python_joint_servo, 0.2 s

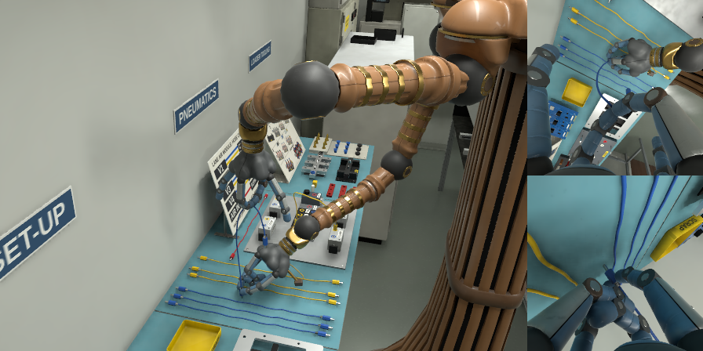R joints -5 10 -47 70 -11 -28 26, 619 236 40, 61 49 -63, 52 35 78, 0, tips 0 24 141, 13 1 180, 0 -21 104, -14 1 180. L joints 52 96 -114 116 -95 66 -41, 592 249 357, 0 0 -100, -27 -96 0, 0, tips 0 7 163, 115 0 177, 0 -8 163, -116 0 177. Torso joints 655. Base. Camera 252 1447 1071, 22 -87 -44, -97 -26 2
right.servo_j([-0.085, 0.182, -0.824, 1.227, -0.192, -0.486, 0.462])
right.gripper.move(0.000)
right.move_thumb(0.000, 0.024, 0.141)
right.move_index(0.013, 0.001, 0.180)
right.move_middle(0.000, -0.021, 0.104)
right.move_ring(-0.014, 0.001, 0.180)
left.servo_j([0.899, 1.680, -1.989, 2.027, -1.662, 1.146, -0.722])
left.gripper.move(0.000)
left.move_thumb(0.000, 0.007, 0.163)
left.move_index(0.115, 0.000, 0.177)
left.move_middle(0.000, -0.008, 0.163)
left.move_ring(-0.116, 0.000, 0.177)
torso.move(0.655)
base.move(0.000, 0.000, 0.000)

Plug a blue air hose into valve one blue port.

right.servo_j([-0.078, 0.177, -0.826, 1.246, -0.184, -0.501, 0.447])
right.move_thumb(0.000, 0.037, 0.119)
right.move_index(-0.004, 0.000, 0.170)
right.move_middle(0.000, -0.024, 0.108)
right.move_ring(0.003, 0.000, 0.170)
left.servo_j([0.901, 1.686, -1.983, 2.031, -1.655, 1.149, -0.723])
left.move_thumb(0.000, -0.013, 0.144)
left.move_index(0.116, 0.000, 0.177)
left.move_middle(0.000, 0.022, 0.132)
left.move_ring(-0.116, 0.000, 0.176)
